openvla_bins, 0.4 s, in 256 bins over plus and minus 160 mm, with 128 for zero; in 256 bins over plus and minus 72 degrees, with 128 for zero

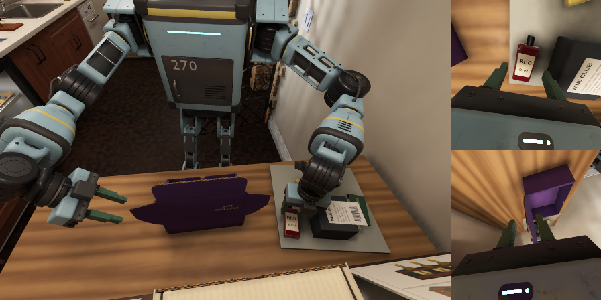R -261 145 491, 63 46 63, -10 -75 65, 41. L 223 194 629, -2 67 74, 99 13 -9, 70. Base. Camera 1495, 2 -67 -74

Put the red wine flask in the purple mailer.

128 128 128 128 128 128 94 126 154 154 128 129 129 163 128 128 128
